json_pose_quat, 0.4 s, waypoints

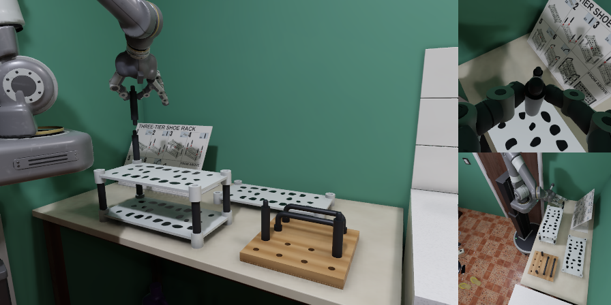R 370 125 403, 23 72 -65, 95 -31 0, 16, tips 0 -21 175, 30 95 176, 0 19 177, -30 97 176. Camera -94 -797 410, 67 71 -20, 72 -69 -2
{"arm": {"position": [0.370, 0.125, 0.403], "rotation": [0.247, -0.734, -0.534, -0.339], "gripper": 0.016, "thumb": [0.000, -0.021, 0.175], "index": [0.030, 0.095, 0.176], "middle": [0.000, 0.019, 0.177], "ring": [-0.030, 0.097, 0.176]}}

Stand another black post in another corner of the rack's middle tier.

{"arm": {"position": [0.348, 0.136, 0.382], "rotation": [0.319, -0.601, -0.676, -0.281], "gripper": 0.002, "thumb": [0.000, -0.005, 0.169], "middle": [0.000, -0.006, 0.167]}}
